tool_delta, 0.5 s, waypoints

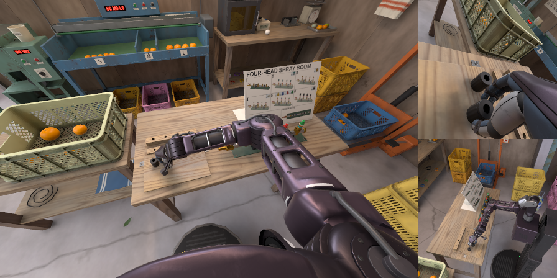R -184 539 289, -1 100 0, -85 -1 53, 32, tips 13 17 104, 20 61 105, 5 61 105, -9 34 55, -18 33 50. Base. Head -9 52. Camera 568, 0 79 61, 100 0 0

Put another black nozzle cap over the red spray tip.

R500500500500500500479t500501500i500498500m500492500r500500500l500500500 B500500500
